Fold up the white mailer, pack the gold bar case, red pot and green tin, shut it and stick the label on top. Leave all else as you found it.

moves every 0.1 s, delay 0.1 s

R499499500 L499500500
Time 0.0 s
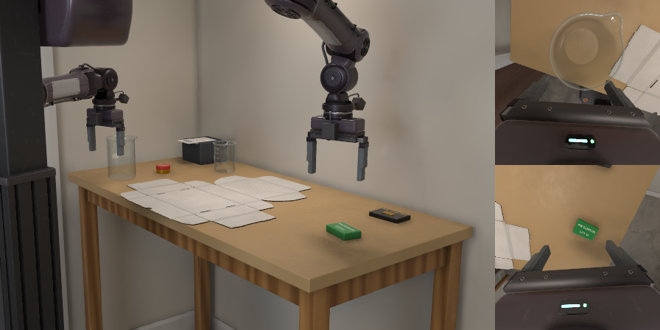C512 R549580594500600500582500443110e519482534 L394591717500600500582500443110e364539633

R499497500 L499497500
R498491500e500493501 L499491500e500492502
R499482500e500485501 L499484500e500483501
R499476500e500480501 L499478499e501479501
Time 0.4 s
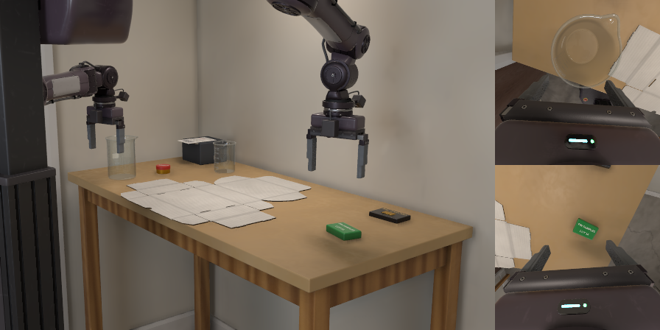C512 R549577595500600500582500443110e519480534 L394588718500600500582500443110e364538633

R498474499e500479501 L498475499e502479501
R498475499e500480501 L499475500e502479502
R499477499e500481501 L499478500e501479502
R499480499e500482502 L499481500e500480502
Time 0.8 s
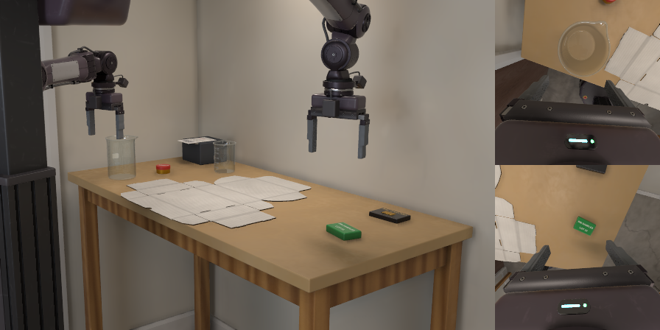C512 R549567594500600500582500443110e519470533 L394578717500600500582500443110e364528633

R499481500e500482502 L499481500e500480501
R498480500e500482502 L498480499e500480501
R498479500e500482502 L498480499e500480501
R499484499e500484503 L499485499e499480502
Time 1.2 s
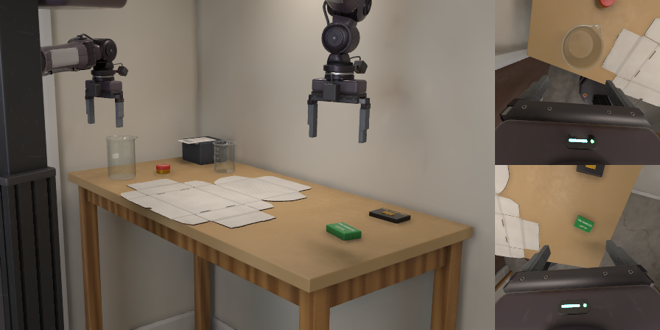C512 R549558595500600500582500443110e519462533 L394569717500600500582500443110e364519633

R499492499e500491503 L499493500e498486502
hold
hold
hold
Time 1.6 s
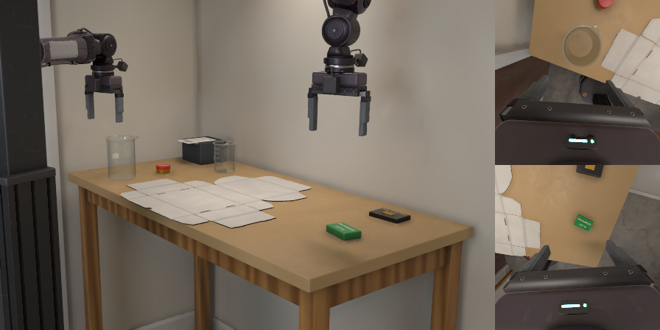C512 R549556594500600500582500443110e519457534 L394567717500600500582500443110e363514633

hold
R489504509500500500460 L500499498500500500460
R478512519500500500460 L501500496500499500460
R469519529500499500460 L501501496500499500460
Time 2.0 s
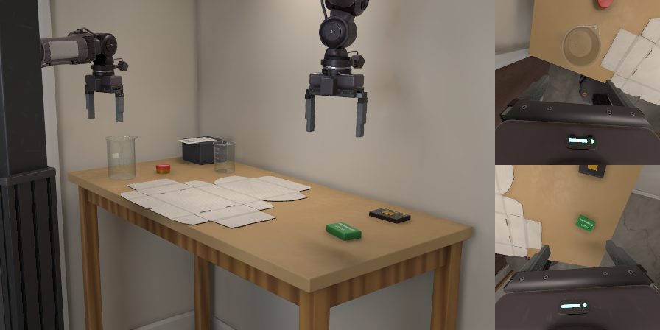C512 R546557597499600500582500443110e519458534 L394567717499600500582500443110e364514633

R464523535 L501501496
R461525537500499499500 L502501495500499499460
R460526537500499499460 L503501494500499499460
R459526537501499500460 L503501493500499500460
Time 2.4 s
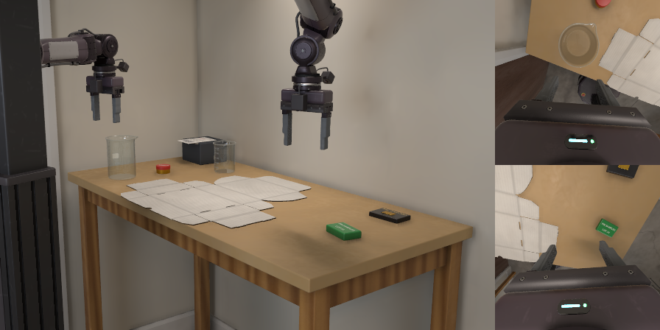C512 R531568612500600499583500444077e518469544 L396567715500600500583500444065e363514631

R460525537501499500460 L503501493500499500461
R460525537500499500464 L502501494
R460526537 L502501495
R461526538500499499500 L502501495500499500500
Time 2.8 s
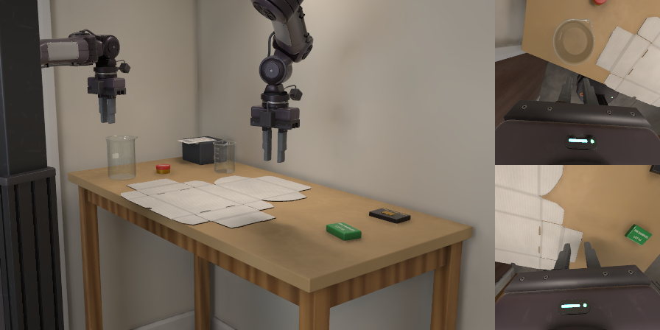C512 R514580629500600500584500445020e513482557 L397568712500600500583500445019e362514629

R461525537 L502501495
R462524535 L502501495
R465522533501499500500e479513538 L502500496500499499500
R471518527e482508532 L502500496
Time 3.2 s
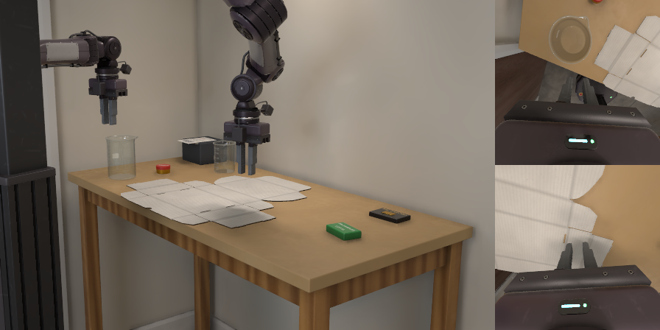C512 R497591645500600499584500446020e504492574 L399569711500600500584500446019e362514628

R479513519 L501500496
R489506509 L501500497
R497501502
hold
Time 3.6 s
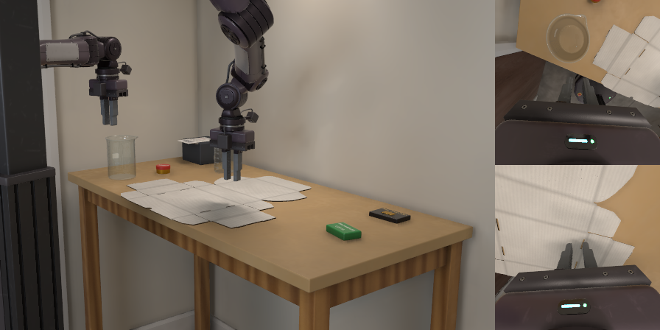C512 R490596653500600500584500446020e498495584 L399569710501600500584499446019e362514627

hold
R499499499
hold
L498499499
R498498498
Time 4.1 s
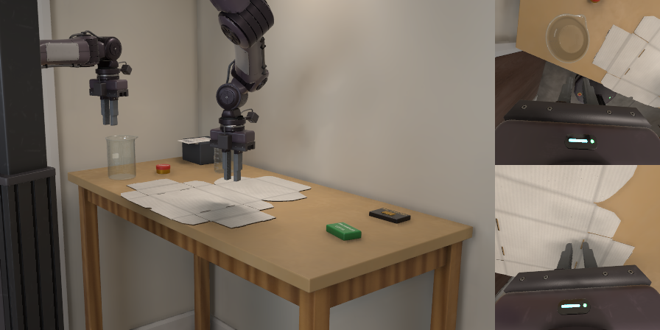C512 R490596652500600500584500446020e498495584 L399569710501600500584499446019e362514627

hold
hold
hold
B500500499
